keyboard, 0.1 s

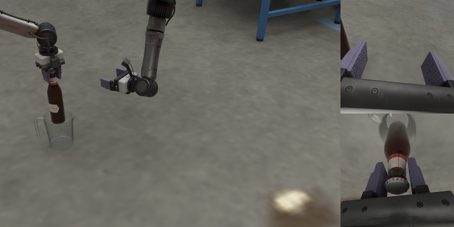R -432 780 1411, 0 100 0, 72 0 69, 36. L -214 824 1497, -86 5 52, 52 0 86, 94. Base. Camera 1109, 2 55 83, 100 -4 0

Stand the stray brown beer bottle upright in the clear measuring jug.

R> f22 x36
